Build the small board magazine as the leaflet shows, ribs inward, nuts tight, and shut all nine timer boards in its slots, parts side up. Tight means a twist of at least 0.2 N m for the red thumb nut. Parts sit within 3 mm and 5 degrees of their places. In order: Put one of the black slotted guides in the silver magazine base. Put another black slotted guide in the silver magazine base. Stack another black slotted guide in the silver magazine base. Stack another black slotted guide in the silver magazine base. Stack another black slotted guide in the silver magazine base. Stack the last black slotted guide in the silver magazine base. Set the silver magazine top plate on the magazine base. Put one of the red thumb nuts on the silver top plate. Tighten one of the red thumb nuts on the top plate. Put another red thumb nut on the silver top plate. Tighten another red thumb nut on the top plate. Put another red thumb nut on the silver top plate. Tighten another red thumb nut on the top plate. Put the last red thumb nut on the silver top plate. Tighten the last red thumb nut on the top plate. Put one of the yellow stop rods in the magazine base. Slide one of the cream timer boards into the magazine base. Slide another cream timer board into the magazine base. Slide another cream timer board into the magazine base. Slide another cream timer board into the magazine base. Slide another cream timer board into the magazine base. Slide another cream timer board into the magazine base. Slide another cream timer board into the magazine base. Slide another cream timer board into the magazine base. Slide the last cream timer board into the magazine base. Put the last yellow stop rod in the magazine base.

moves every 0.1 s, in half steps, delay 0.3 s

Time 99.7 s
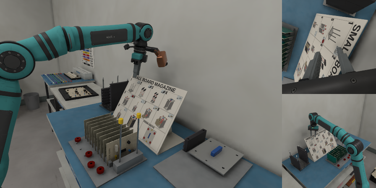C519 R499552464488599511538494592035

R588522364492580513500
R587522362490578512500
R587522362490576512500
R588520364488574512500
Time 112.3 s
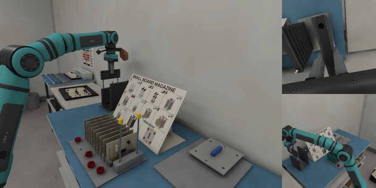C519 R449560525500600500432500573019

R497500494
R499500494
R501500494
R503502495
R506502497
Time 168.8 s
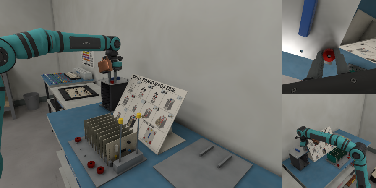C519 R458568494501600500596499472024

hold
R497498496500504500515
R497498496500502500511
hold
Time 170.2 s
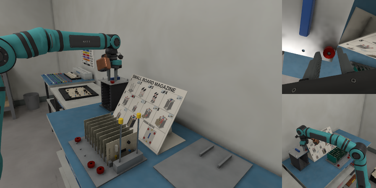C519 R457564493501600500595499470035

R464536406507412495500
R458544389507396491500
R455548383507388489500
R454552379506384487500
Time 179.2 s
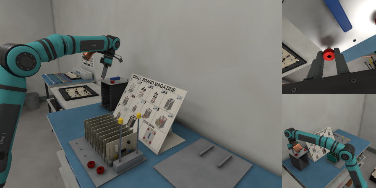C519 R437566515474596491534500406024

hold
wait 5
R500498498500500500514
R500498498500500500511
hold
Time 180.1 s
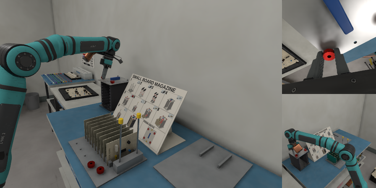C519 R437567515474596490534500406024

R500496498
hold
hold
hold
R500498498503494495500
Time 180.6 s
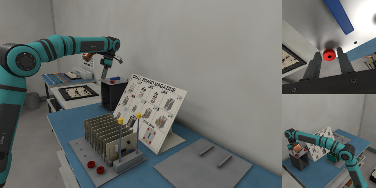C519 R437567515474596490534500406035

R500498498507484491500
R499498496514468484500
R499498496519452477500
R499496496520442473500
R499496496518440471500
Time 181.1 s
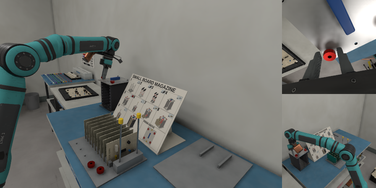C519 R438567515478597492541501409035

R500496498514450474500
R500496498509464480500
R500498498505480489500
hold
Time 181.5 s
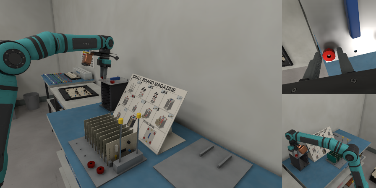C519 R437567515495600498568502427035

R500498498502496498500
hold
hold
R500496498500500500500
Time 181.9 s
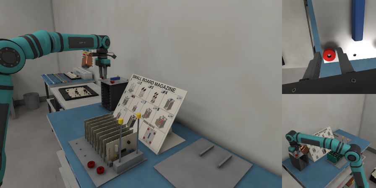C519 R437567515500600500575500434035

R500498498500500500478
hold
hold
hold
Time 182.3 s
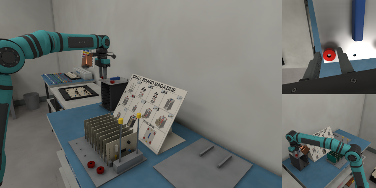C519 R437567515500600500575500434032

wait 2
R500498498500546500500
R500498498500590500500
R498498498500624500500
R498498498500636500500
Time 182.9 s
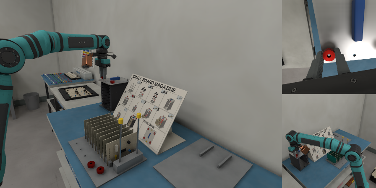C519 R438567515500600500572500430026

R498498498500638500500
R498498498500640500500
R498498498502640500500
R498498498502640500500
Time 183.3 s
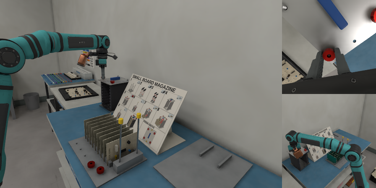C519 R438567515500600500505500400026

R498498498502640500500
R498498498502640500500
R498498498502640500500
R498498498502640500500
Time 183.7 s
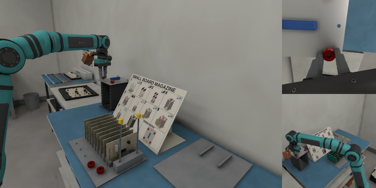C519 R438567515500600499431500427026

R498498498502640500500
R500498498502640500500
R500498498500640500500
R500498498500640500500
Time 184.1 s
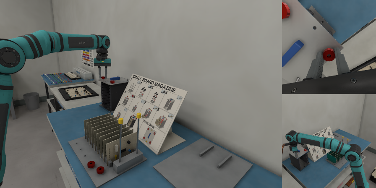C519 R437567515500600500400500499026

R500498498500640498500
R500498498500640498500
R500498498500640500500
R500498498500640500500
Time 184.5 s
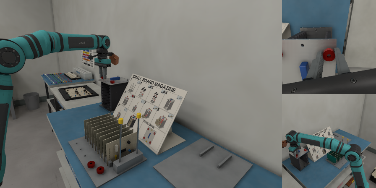C519 R437567515500600500431500572026

R500498498500640500500
R500498498500640500500
R500498498498640500500
R500498498498640500500
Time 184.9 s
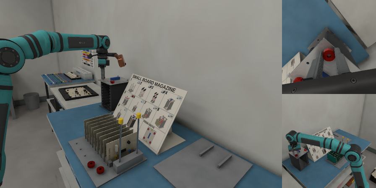C519 R437567515500600500504500600026

R500498498498640500500
R500498498500640500500
R500498498500640500500
R500498498500640500500
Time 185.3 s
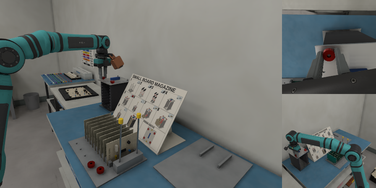C519 R437567515500600500575500566026

R500498498500620500500
R500498498500576502500
R500498498500536502514
R500498498500512500508
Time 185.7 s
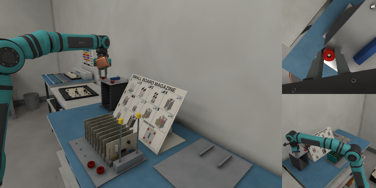C519 R438568515501600500600499493026

hold
R499496496500500500500
hold
hold
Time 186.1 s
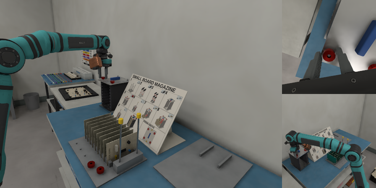C519 R438568515500600500597500477034

hold
R500498498500456500500
R500498498500410500500
R500498498500376500500
R500498498500364500500
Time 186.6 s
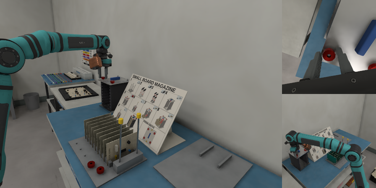C519 R437567515500600500598500478034

R500496498500360500500
R500496498500360500500
R499496496502360500500
R499498496502360500500
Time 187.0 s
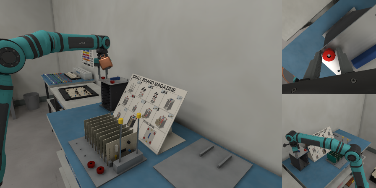C519 R438568515500600500590500544034

R499498496502360500500
R500498498502360500500
R500498498502360500500
R500496498502360500500
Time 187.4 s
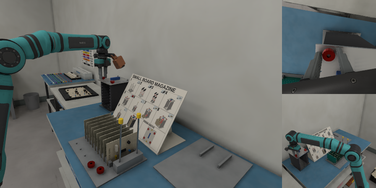C519 R437568515500600500529500596034

R499496496500360500500
R500496498500360500500
R500498498500360500500
R500498498502360500500
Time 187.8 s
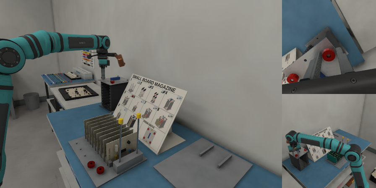C519 R437568515500600500451500587034

R499498496502360500500
R499496496500360502500
R500498498500360502500
R500498498500360502500
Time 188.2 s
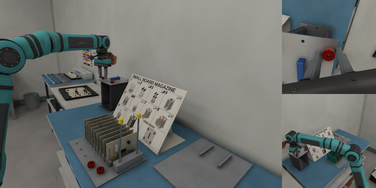C519 R437568515500600500403501525034

R500498498500360500500
R499496496500360500500
R500496498500360500500
R500498498500360500500
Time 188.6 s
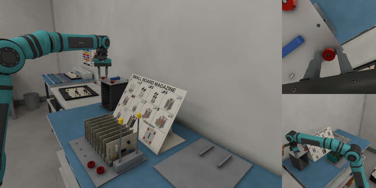C519 R437568515500600500415500447034

R500498498500360500500
R500498498498360500500
R500498498498360500500
R500498498498360500500
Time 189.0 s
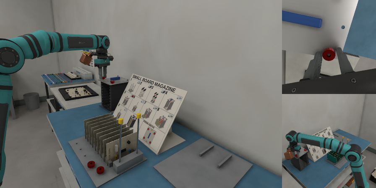C519 R437568515500600500480500402034

R500498498500380500500
R499496496500422500500
R499496496500464500479
hold
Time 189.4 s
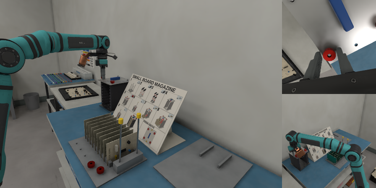C519 R437568515500600500557500418034

hold
hold
hold
hold
